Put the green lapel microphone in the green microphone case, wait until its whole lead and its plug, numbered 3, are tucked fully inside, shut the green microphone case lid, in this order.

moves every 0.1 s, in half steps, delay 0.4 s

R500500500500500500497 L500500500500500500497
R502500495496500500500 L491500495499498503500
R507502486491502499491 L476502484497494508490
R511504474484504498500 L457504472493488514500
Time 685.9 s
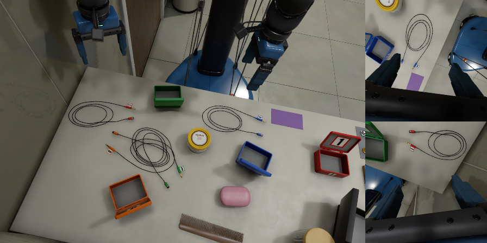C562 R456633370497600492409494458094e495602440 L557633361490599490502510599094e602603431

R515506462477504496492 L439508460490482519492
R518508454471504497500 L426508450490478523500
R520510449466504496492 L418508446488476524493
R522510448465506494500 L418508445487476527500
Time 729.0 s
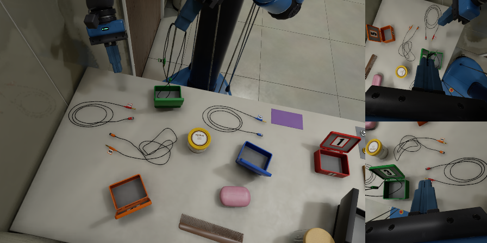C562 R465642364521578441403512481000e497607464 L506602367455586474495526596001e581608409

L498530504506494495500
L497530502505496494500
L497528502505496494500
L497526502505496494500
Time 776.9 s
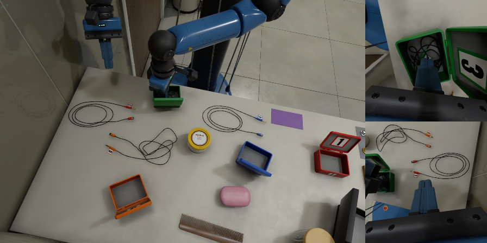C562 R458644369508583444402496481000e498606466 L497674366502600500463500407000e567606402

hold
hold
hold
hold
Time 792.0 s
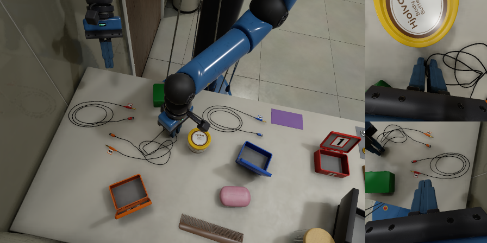C562 R458644369508583444402496481000e498606466 L507677334499600498431498427007e564602390

hold
L495496494497498502500
L491480491493496508500
L491464491488494511500
L492456489487492512500
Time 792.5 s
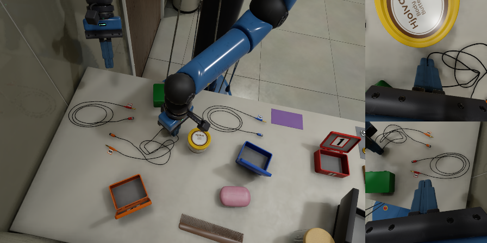C562 R458643369508583444402496481000e498606466 L507677334498600498431497427001e564602389

L489454481486488515500
L482456471484484519500
L475464459484480522500
L471470450485478523500
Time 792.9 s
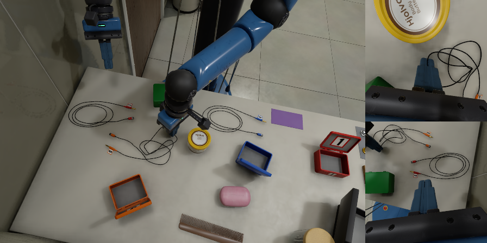C562 R457644368508583444402497481000e498606466 L505673332494600493434491426001e566604392

L468478446485476523500
L468490446488478524500
L470504448489480523500
L473518453491480519500
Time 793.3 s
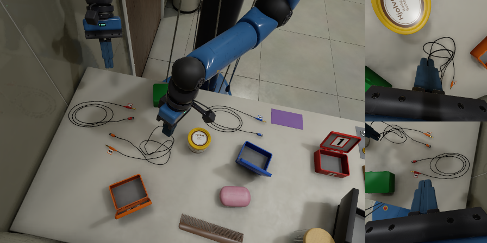C562 R458644369508583444402496481000e498606466 L501664326482596480445473421001e569605394

L478526459495484516500
L482528469495486514500
L487530479497490510500
L493530490501494504500
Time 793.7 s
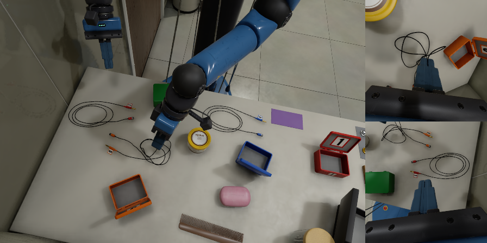C562 R458644369508583444402496481000e498606466 L494662314469589467466458416001e567604391

L498530497501496502500
L499530498501496502500
L499522498
L500510500
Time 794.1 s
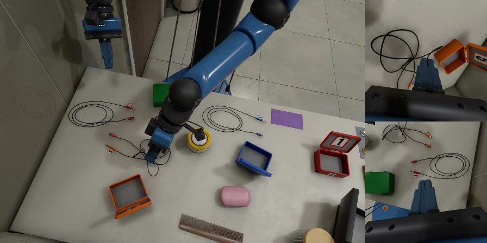C562 R457644369508583444402496481000e498606466 L490668307464585461479452415001e564602387

hold
hold
hold
L500500500500500500514
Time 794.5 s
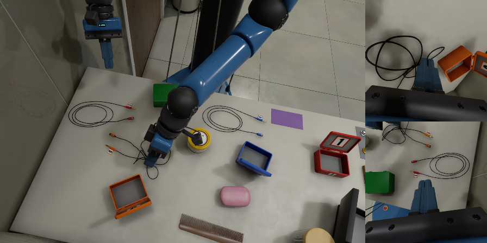C562 R458644369508583444402496481000e498606466 L489674306465585461482453413001e562601385

hold
hold
hold
hold
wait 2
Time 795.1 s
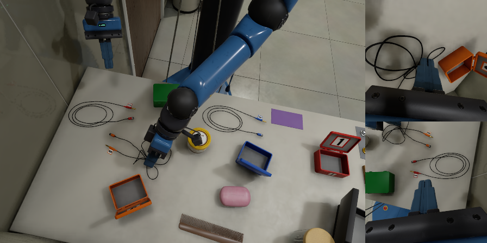C562 R458644369508583444402496481000e498606466 L489674306465585461482453413001e562601385

hold
R503490500500500500510 L502482503
R504480499500500500520 L504466505
R504476499 L505458506
R506476501500500500530 L508454507
R506476501 L510454510500502500500
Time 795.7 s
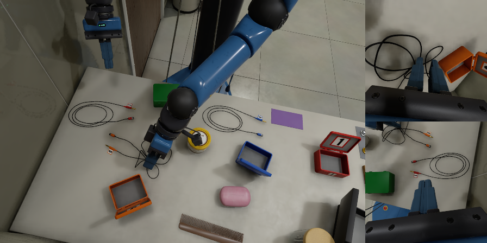C562 R458644369508583444402496481000e498606466 L489674306465585461482453414015e562601385

R504478499500500500524 L512458516498506497506
R503478498 L515462521492516493500
R504478499500500500510 L520462527486528488512
R506478501 L526462536484534485500
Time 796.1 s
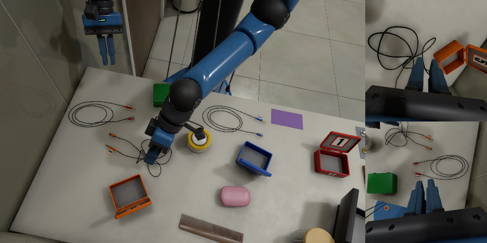C562 R458639369508583444402496481017e498606466 L490666308465585461482453414015e565602388

R506478501 L529460540483538483505
R503486500 L533460542480540483500
L532462544480540483506
L532462544481540481500
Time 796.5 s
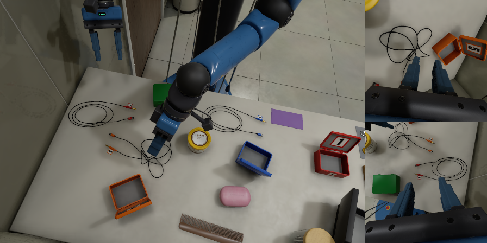C562 R459634368508583444402496481051e497607466 L494657312464585460469449419027e570605394

L531462542483540483505
L531462542483540483500
L532460544481538481505
L529462540483536483500
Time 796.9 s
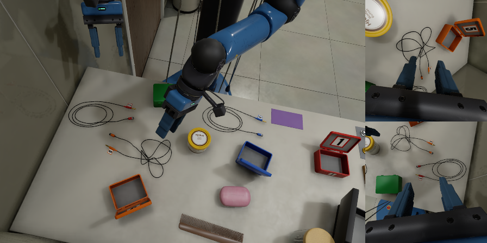C562 R460631368508583444402496481051e497607465 L501648322463583459441445441038e578608403

L526468536485534486500
L520476527489526488500
L514482519491518491500
R500500500 L507492510
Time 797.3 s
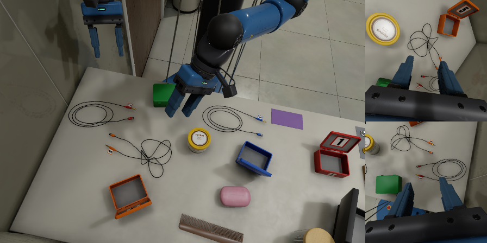C562 R460631368508583444402496481051e497607465 L509638333462583458418449474048e587609412

L501498502500502500503
hold
L500500500500500500500
hold
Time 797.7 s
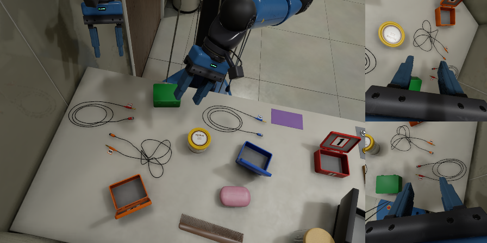C562 R460631368508583444402496481051e497607465 L513633338461582458411454493048e591609416

hold
hold
hold
hold
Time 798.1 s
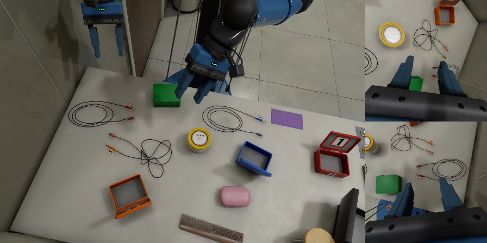C562 R460631368508583444402496481051e497607465 L513633338461582459411454494051e591609416

hold
hold
hold
hold
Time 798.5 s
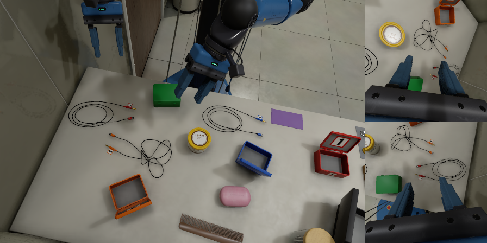C562 R460631369508583444402496481051e497607465 L513633338461582459411454494051e591609416

hold
hold
hold
hold
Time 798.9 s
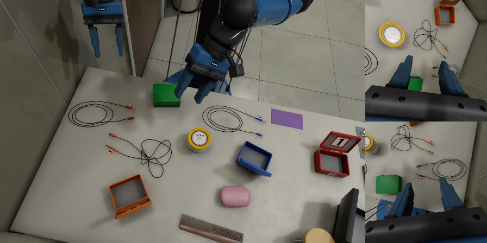C562 R460631368508583444402496481051e497607465 L513633338461582459411454494051e591609416

hold
hold
hold
hold
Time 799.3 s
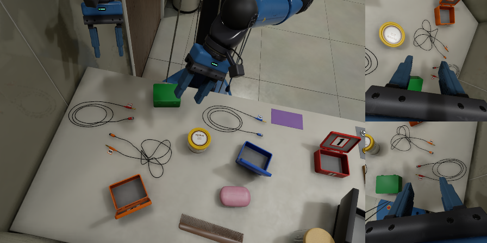C562 R460631368508583444402496481051e497607465 L513633338461582459411454494051e591609416

hold
hold
hold
hold
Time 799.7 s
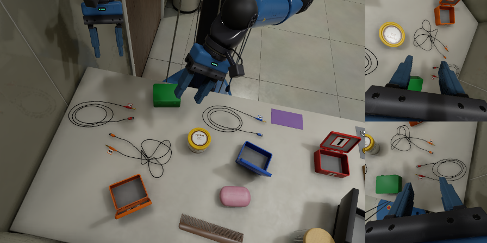C562 R460631368508583444402496481051e497607465 L513633338461582459411454494051e591609416

done
